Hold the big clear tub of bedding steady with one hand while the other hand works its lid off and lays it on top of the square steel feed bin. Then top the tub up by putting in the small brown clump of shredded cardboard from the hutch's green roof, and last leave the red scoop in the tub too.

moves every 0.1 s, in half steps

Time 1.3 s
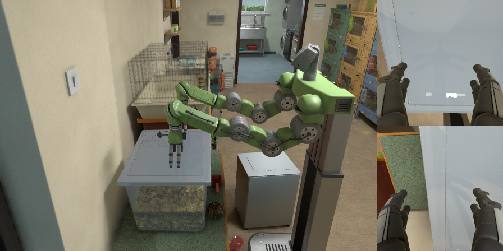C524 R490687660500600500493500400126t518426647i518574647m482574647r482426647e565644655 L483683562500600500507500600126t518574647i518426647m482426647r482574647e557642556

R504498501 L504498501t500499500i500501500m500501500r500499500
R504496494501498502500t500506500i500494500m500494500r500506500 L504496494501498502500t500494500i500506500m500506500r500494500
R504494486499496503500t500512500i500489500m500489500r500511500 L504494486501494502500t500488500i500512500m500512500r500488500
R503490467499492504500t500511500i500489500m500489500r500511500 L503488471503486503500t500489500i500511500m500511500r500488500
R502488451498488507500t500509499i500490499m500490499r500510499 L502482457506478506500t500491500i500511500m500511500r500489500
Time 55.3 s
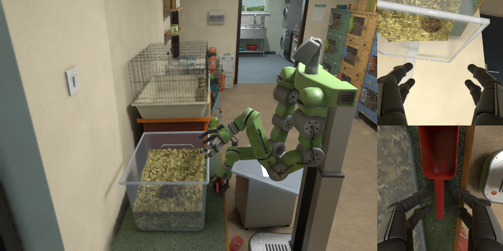C524 R541769615468595502595532494037t518473647i518527647m482527647r482473646e631716645 L516662552419558504500508400109t519563647i518438647m482438646r482563647e605693550

Rt500505500i500495500m500495500r500505500
Rt500505500i500495500m500495500r500505500
Rt500505500i500495500m500495500r500505500
Rt500505500i500495500m500495500r500505500
Rt500505500i500495500m500495500r500505500
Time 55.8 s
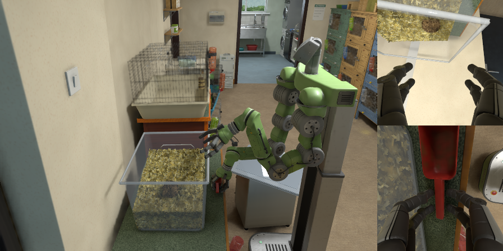C524 R541769615468595502595532494023t518481647i518520647m482520647r482480646e631716645 L516662552419558504500508400109t519563647i518438647m482438647r482563647e605693550

Rt500505500i500495500m500495500r500505500
Rt500505500i500495500m500495500r500505500
Rt500500499i500500499m500499500r500505500
Rt500506498i500491497m500491497r500508497
Rt500513494i500481492m500482492r500517492
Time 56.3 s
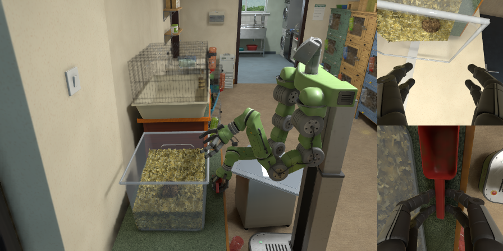C524 R541769615468595502595532494017t518484647i518517647m482517647r482485647e631716645 L516662552419558504500508400109t519563647i518438647m482438646r482563647e605693550

Rt500518492i500474488m500474487r500523488
Rm500475488
hold
Rm500476489
Rt500515493r500521490
R502498499
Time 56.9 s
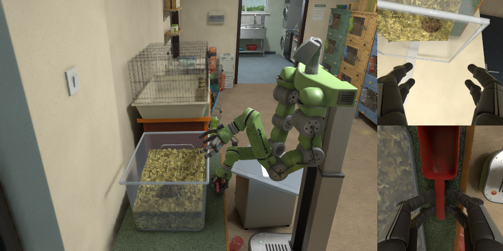C524 R541769615468595502595532494013t518486646i518516646m482516646r482486646e631716645 L516662552419558504500508400109t519563647i518438647m482438647r482563647e605693550

R504494501
R504484501
R509468501 L503498501
R515448499
R521426499
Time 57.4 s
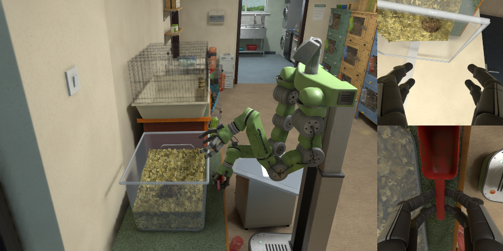C524 R543763615468595502595532495013t518487646i518516646m482516646r482486645e632716646 L516662552419558504500508400109t519563647i518438647m482438647r482563647e604693550

R521408499503500501500
R521398499503500503500
R518390496506500506500
R513386495510502509500
R506384494510502511500
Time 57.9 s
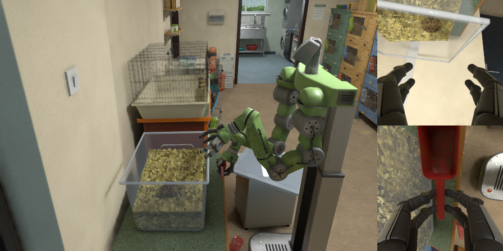C524 R547740615464593504593536496013t518487645i518516646m482516646r482486645e630713644 L516662552419558504500508400109t519563647i518438647m482438647r482563647e604693550

R504384494510502511500
R504386492510502511500
R502386493512502511500
R498386494513502512500
R490388497513502512500
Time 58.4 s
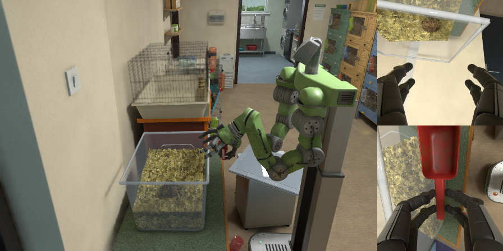C524 R547707613454588515588547498013t518487645i518516646m482516646r482487645e623703637 L516662552419558504500508400109t519563647i518438647m482438647r482563647e604693550

R480390499511502513500
R464396500510502511500
R447408500509500507500
R427428503508498504500
R410452504504498501500
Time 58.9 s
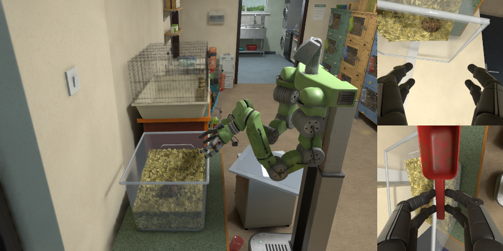C524 R535683613448583523585553502013t518487645i518516646m482516646r482487645e612686630 L516662552419558504500508400109t519563647i518438647m482438647r482563647e604693550

R400478506502498495500
R396502507499498490500
R399526508496500489500
R403546509494500489500
R414564509494502489500
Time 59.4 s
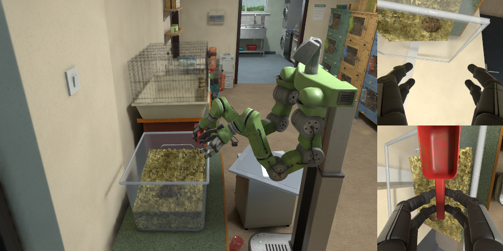C524 R511684614456587522589545502013t518487645i518516646m482516646r482487645e590680626 L516662552419558504500508400109t519563647i518438647m482438647r482563647e605693550

R422576509493502487500
R431584508493500487500
R436586506496498489500
R447584506497498491500
R459578504496498495500
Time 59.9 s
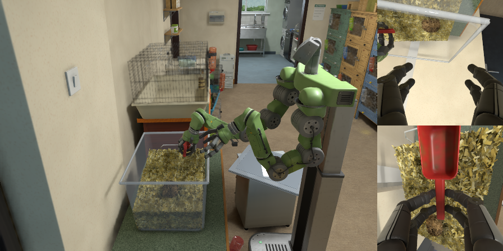C524 R491707616468593520595532501013t518487645i518516646m482516646r482487645e578680627 L516662552419558504500508400109t519563647i518438647m482438647r482563647e605693550

R474568505497500497500
R484556503
R492546501
R496538501
R498526501t500514494i500475488m500475488r500520491
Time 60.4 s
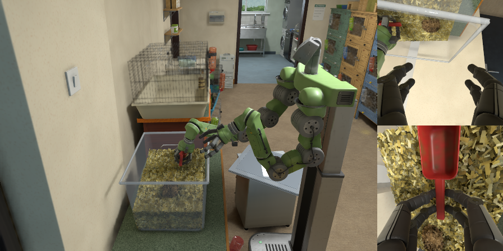C524 R486720616470594519595530500013t518487645i518516646m482516646r482487645e576682628 L516662552419558504500508400109t519563647i518438647m482438647r482563647e605693550

R499514503
R501506502
hold
hold
R503498501498498501500
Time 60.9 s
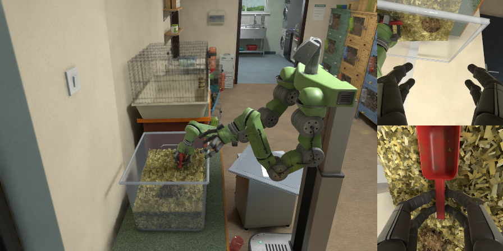C524 R486723616470593519595531500013t518487646i518516646m482516646r482486645e576682628 L516662552419558504500508400109t519563647i518438647m482438647r482563647e605693550

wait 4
R503498503
hold
hold
hold
R503498501500500500500t500507498i500487495m500487495r500510497
Rt500501500i500499500m500499500r500501500
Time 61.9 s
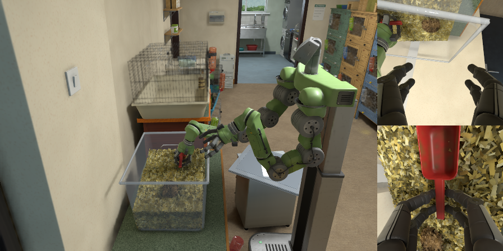C524 R486723616470594518595531501014t518486646i518516646m482516646r482486646e576682628 L516662552419558504500508400109t519563647i518438647m482438647r482563647e605693550

Rt500499500i500501500m500501500r500499500
Rt500499500i500501500m500501500
Rt500498499i500502499m500501499r500499499
Rt500498499m500502499r500498499
Rt500491500i500509500m500509500r500490500
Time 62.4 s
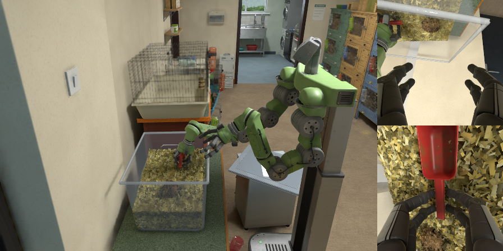C524 R486723616470594518595531501021t518482646i518519646m482519646r482483645e576682628 L516662552419558504500508400109t519563647i518438647m482438647r482563647e605693550

Rt500489501i500510501m500511501r500488501
Rm500508501r500491501
hold
Rm500501500r500498500
hold
R503496503
R505490502
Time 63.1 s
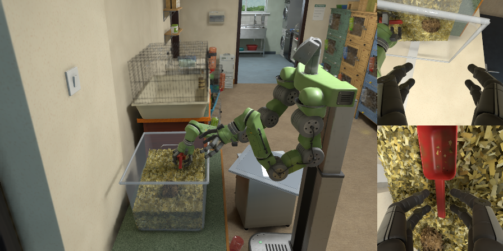C524 R486723616470594518595531501040t518472647i518528647m482528647r482472646e576682628 L516662552419558504500508400109t519563647i518438647m482438647r482563647e605693550

R507478502
R508464499
R513450502501500502500
R520436503500500506500
R527422505500500513500
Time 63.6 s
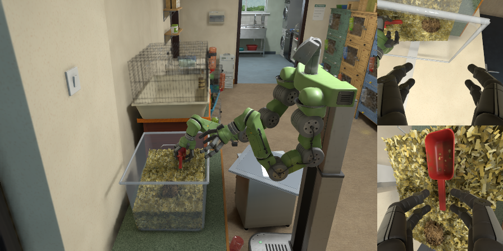C524 R488715616469593518595532501040t518472647i518528647m482528647r482472646e577682628 L516662552419558504500508400109t519563647i518438647m482438647r482563647e605693550

R537412508502502518500
R546406511502502523500
R555404510502500525500
R560404513503500527500
R566408513503500527500
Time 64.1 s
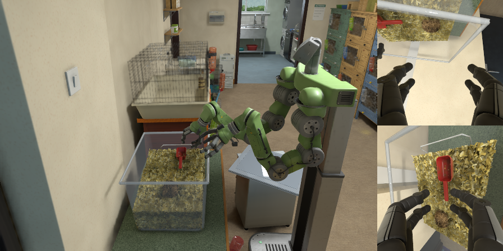C524 R499689619449584519586552501040t518472647i518528647m482528647r482472646e587686628 L516662552419558504500508400109t519563647i518438647m482438647r482563647e605693550

R572412512503502527500
R574414512503502527500
R572420511505500526500
R565430511504500522500
R552446509502500516500
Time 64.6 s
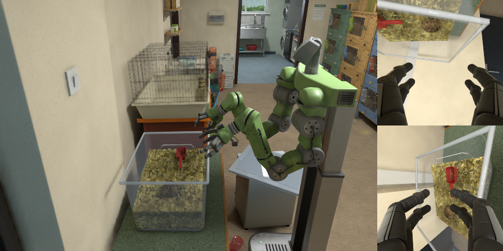C524 R517668622431569521571570502040t518472647i518528647m482528647r482472646e598688628 L516662552419558504500508400109t519563647i518438647m482438647r482563647e605693550

R536464506501502510500
R520480503502502506500
hold
hold
hold
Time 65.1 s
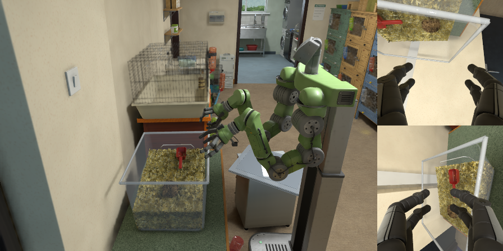C524 R521663622427565521567574502040t518472647i518528647m482528647r482472646e601688628 L516662552419558504500508400109t519563647i518438647m482438647r482563647e604693550

hold
hold
hold
hold
hold
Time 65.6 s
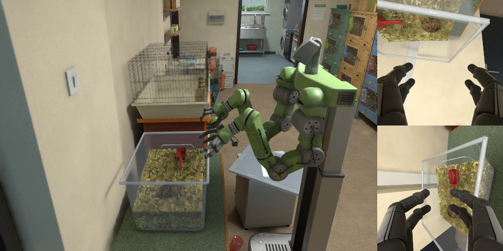C524 R521663622427565522567574502040t518472647i518528647m482528647r482472646e601688628 L516662552419558504500508400109t519563647i518438647m482438647r482563647e605693550

hold
hold
hold
hold
hold
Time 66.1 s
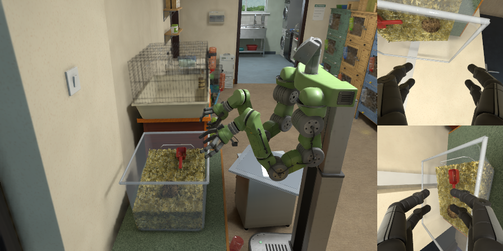C524 R521663622427565522567574502040t518472647i518528647m482528647r482472646e601688628 L516662552419558504500508400109t519563647i518438647m482438647r482563647e605693550

done
